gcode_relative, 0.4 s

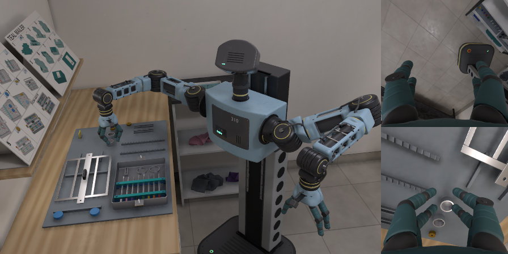R 378 -510 60, 0 1 -100, 96 -28 -1, 29, tips 19 -22 131, 19 23 131, -19 22 131, -19 -23 131. L 252 440 111, 0 0 -100, 0 -100 0, 112, tips 19 66 131, 19 -66 131, -19 -66 131, -19 66 131. Base. Camera 1056 860 980, -56 -65 -51, -73 68 -6

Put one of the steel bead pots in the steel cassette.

T1 G91 G1 X-2.1 Y-22.8 Z-7.4 A-0.1 B0.0 C-4.0 S28.5
